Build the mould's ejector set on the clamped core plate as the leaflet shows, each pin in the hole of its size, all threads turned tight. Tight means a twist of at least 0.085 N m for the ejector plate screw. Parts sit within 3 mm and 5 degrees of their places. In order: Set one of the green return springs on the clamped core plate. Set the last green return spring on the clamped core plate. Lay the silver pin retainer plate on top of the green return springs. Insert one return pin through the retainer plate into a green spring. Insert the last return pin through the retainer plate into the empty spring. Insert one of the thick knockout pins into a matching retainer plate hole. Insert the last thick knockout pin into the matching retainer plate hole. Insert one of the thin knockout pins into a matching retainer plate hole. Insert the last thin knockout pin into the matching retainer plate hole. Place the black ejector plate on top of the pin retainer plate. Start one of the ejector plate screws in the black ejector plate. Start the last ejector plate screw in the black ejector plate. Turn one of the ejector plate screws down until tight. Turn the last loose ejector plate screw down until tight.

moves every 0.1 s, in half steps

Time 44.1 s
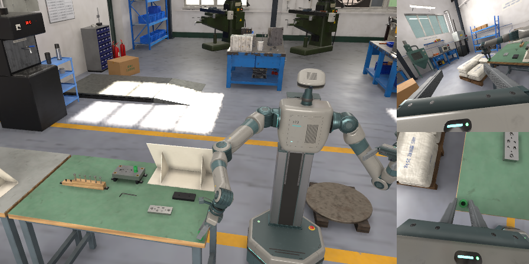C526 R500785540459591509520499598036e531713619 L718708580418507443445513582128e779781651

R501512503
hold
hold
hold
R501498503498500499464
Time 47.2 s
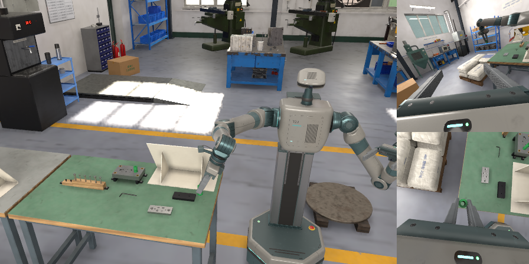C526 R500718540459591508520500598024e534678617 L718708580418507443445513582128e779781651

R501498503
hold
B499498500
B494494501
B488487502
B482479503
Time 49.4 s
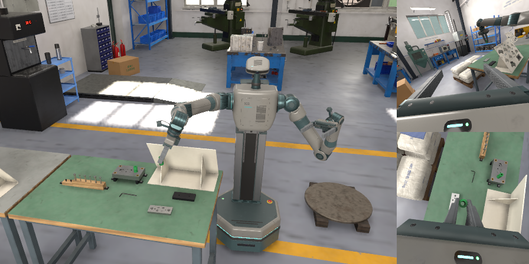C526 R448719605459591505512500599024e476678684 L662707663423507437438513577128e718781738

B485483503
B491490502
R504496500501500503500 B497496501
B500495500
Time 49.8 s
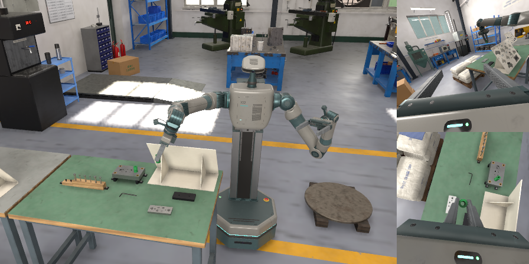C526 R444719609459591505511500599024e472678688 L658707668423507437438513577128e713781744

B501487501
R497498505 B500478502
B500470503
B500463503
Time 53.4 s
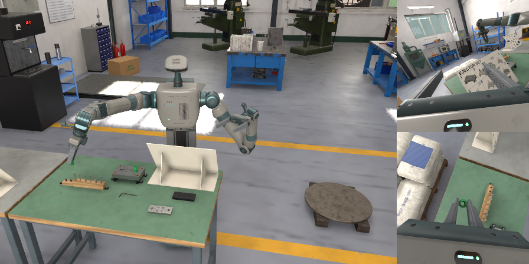C526 R331719604458591501501500600024e349679686 L539708680428507431432513572128e587781760

R520524537500466500500
R529532548500452500500e410528562
R536542561501440498500e399524579
R547552575502426496500e396526591
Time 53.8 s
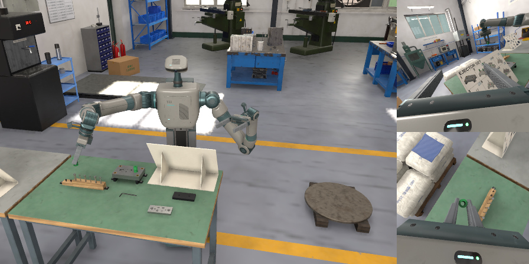C526 R335723610458590490477500597024e335683695 L539708680428507431432513572128e587781760

R556564589504414497500e394534603
R565570598504406497500e400538609
R568572604504402497500 Le498498499
R570572605504400497500e415546614
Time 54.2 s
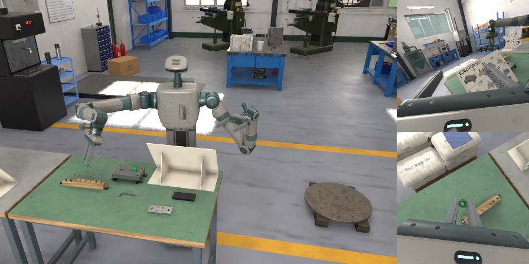C526 R344734624467590472434499575024e318689712 L539708680428507431432513572128e587781760

R572570606504400497500e425550612
R572572606501400498500e437544612
R574570607501400498500
R575570609501400498500
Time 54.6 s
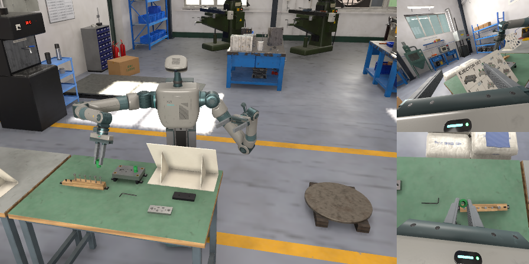C526 R355746641487591459404499528024e306696730 L538708680428507431432513572128e587781760

R574570611503398499500
R574570611501400498500
R572568610501402498500
R567562603501408498500
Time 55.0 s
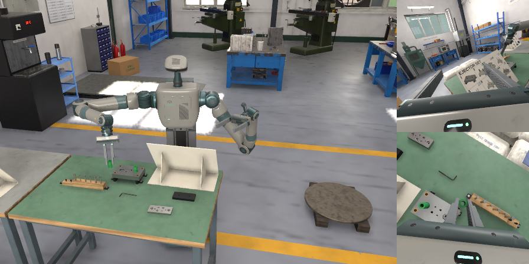C526 R366758659510591460404499473024e300699747 L538708680428507431432513572128e587781760

R559558592501418498500
R548552578501432498500
R538548562500446500500
R526540542500464500500
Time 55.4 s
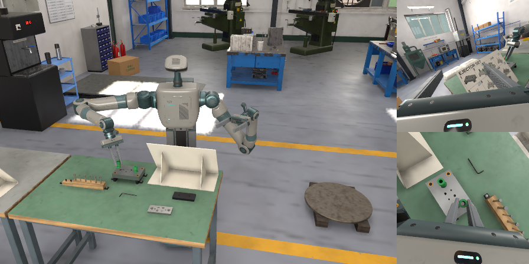C526 R374767672526591468422500437024e298700755 L538708680428507431432513572128e587781760

R515534528500478500500
R508524515
hold
hold
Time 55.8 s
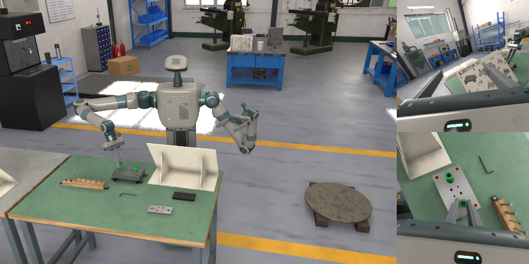C526 R376772675529591470429500430024e298701756 L538708680428507431432513572128e587781760

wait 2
R502500501
R502504501
R502508501
R501512503
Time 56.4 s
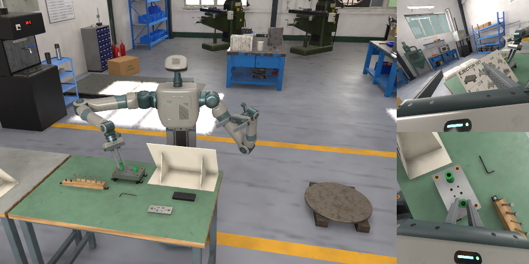C526 R376773675529591471429500430024e298701755 L539708680428507431432513572128e587781760

R501512503
R501512503498500499518
R502508501
hold
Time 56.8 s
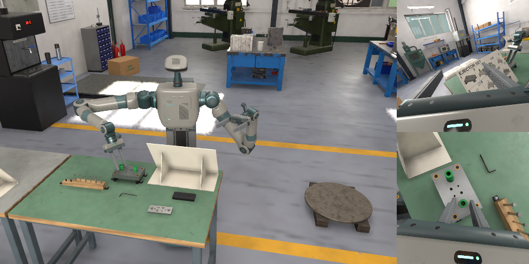C526 R377775675529591470429500430042e298702756 L539708680428507431432513572128e587781760

hold
hold
hold
R499486502
R499470502
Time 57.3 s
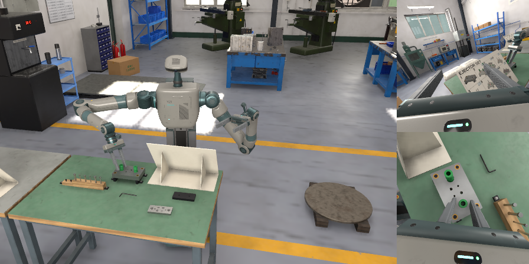C526 R377775675529591470429500430042e298702756 L539708680428507431432513572128e587781760

R502454501
R505448498500498500503
R519456480500494500500
R534470459500490500504e514498437
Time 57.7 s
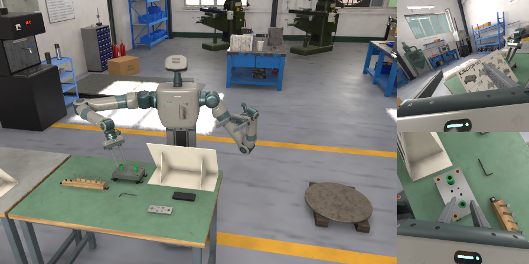C526 R377768675530591470429500429045e298701755 L539708680428507431432513572128e587781760

R557486432501486498500
R573498414499482497505
R583506403499478497500
R588512397498476499504
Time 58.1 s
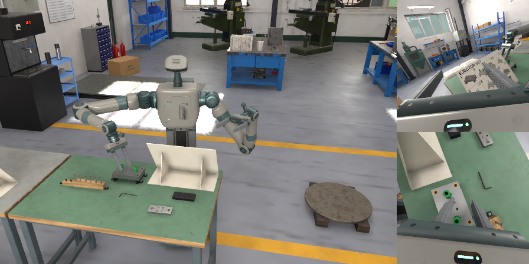C526 R388767662533590474436501423054e303703738 L539708680428507430432513572128e587781760

R591514396498476499500
R591516396496478498504
R591516396497478496500e575520383
R588516397497478496505e582518387
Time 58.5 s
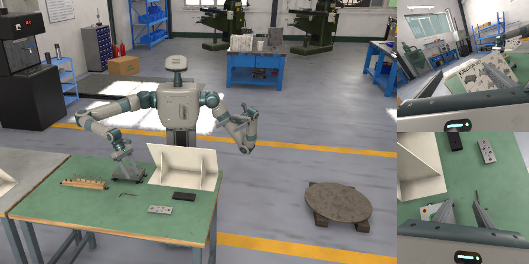C526 R402770645538590478447501415062e315707717 L539708680428507431432513572128e587781760

R589516395496478498500e585516393
R589516395496478498504
R589516395496478498500
R588516397496478498505
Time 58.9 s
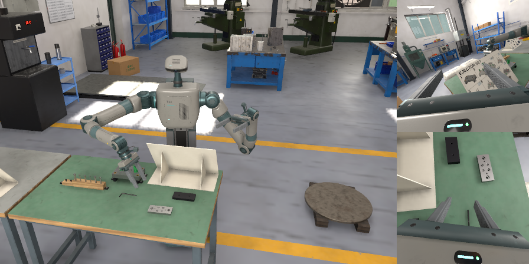C526 R417773627542589483459502409071e330709700 L539708680428507430432513572128e587781760

R588516397496478498500
R586518396496478498504
R586518396496478498500
R586518396496478498504e644516423
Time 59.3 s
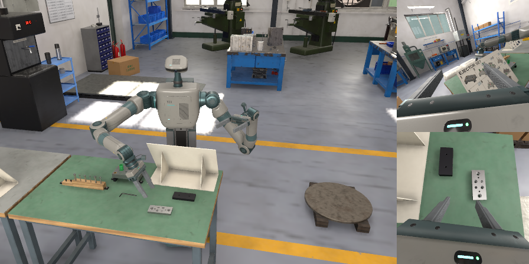C526 R431776610545589488471501404080e349713686 L539708680428507430432513572128e587781760

R583516403496478498500e650508430
R575512410496482498500
R558508430496486498500
R538506452496490498500
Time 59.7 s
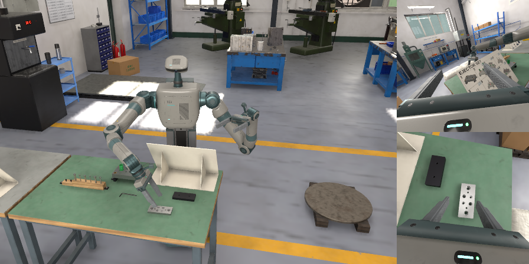C526 R444779595547588493483501402084e373714676 L539708680428507430432513572128e587781760

R520504474
hold
hold
hold
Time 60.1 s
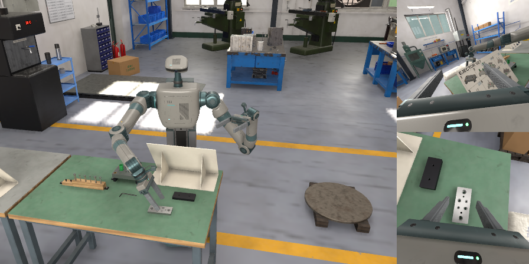C526 R447779592548588493485501401084e379714674 L539708680428507431432513572128e587781760

hold
hold
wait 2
R495498502
hold
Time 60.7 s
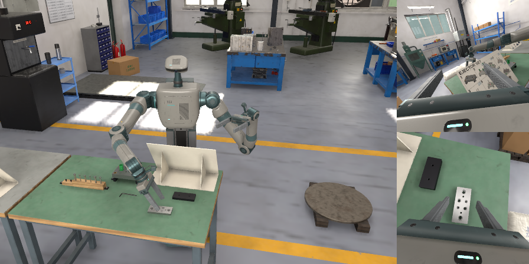C526 R447779592548588493485500401084e379714674 L539708680428507431432513572128e587781760

R495498502
hold
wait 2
R496510504
R496524504500500500488
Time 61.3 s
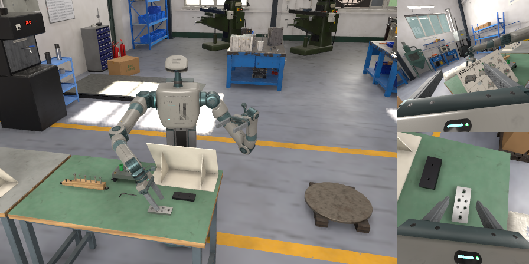C526 R447780592548588493485500401084e379715674 L539708680428507431432513572128e587781760

R496538504
R496542503
R498538504
R498530504
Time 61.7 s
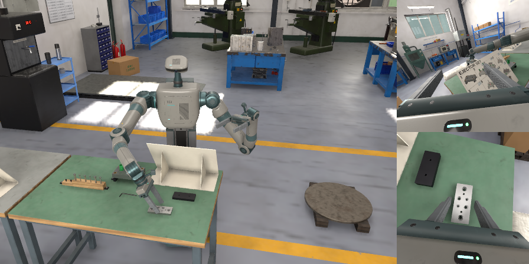C526 R446786592548588493485500401072e380718675 L539708680428507431432513572128e587781760

R498518504
R496510503
hold
hold
